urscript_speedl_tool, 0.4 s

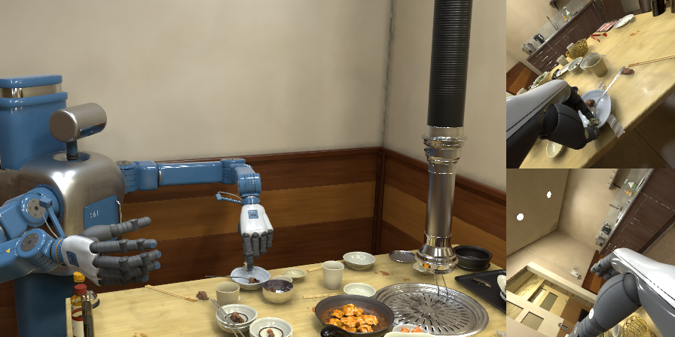R -232 449 1165, 95 -18 25, 26 1 -97, 136, tips 21 -16 175, 30 148 177, 6 149 178, -18 150 173, -40 147 146. L -9 792 1809, 1 100 -5, -16 5 99, 2, tips 22 -57 176, 21 -97 178, 9 -62 102, -14 -58 90, -30 -56 81. Camera 1568, 0 25 97, 100 -1 0

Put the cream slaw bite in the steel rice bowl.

speedl(in_tool([0.000, 0.000, 0.000, 0.00, 0.00, 0.00]), a=5) # right
rq_move(0) # right
set_thumb([0.000, 0.000, 0.000]) # right
set_index([0.000, 0.000, 0.000]) # right
set_middle([0.000, 0.000, 0.000]) # right
set_ring([0.000, 0.000, 0.000]) # right
set_little([0.000, 0.000, 0.000]) # right
speedl(in_tool([-0.001, -0.004, -0.009, 0.00, 0.00, 0.00]), a=5) # left
rq_move(255) # left
set_thumb([0.000, -0.003, -0.001]) # left
set_index([0.000, 0.003, 0.000]) # left
set_middle([0.000, 0.000, -0.006]) # left
set_ring([-0.002, 0.000, -0.004]) # left
set_little([-0.002, 0.000, -0.004]) # left
